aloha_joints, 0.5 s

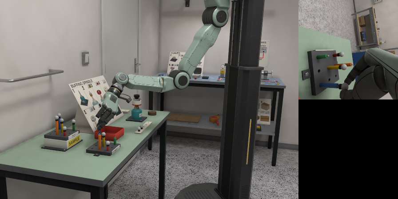R joints -10 27 71 37 -62 -100, 748 227 103, 59 2 -81, -2 100 1, 4, tips 20 40 148, 21 73 150, 9 54 78, -14 51 69. Torso joints 690. Base. Camera 831 1620 523, -22 -95 -21, -97 22 2
[-0.178, 0.470, 1.238, 0.639, -1.086, -1.747, 0.03, 0.020, 0.040, 0.148, 0.021, 0.073, 0.150, 0.009, 0.054, 0.078, -0.014, 0.051, 0.069, 0.690, 0.000, 0.000, 0.000]

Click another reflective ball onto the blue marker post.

[-0.178, 0.468, 1.252, 0.634, -1.099, -1.738, 0.00, 0.021, 0.045, 0.147, 0.022, 0.066, 0.149, 0.009, 0.054, 0.078, -0.013, 0.050, 0.070, 0.690, 0.000, 0.000, 0.000]
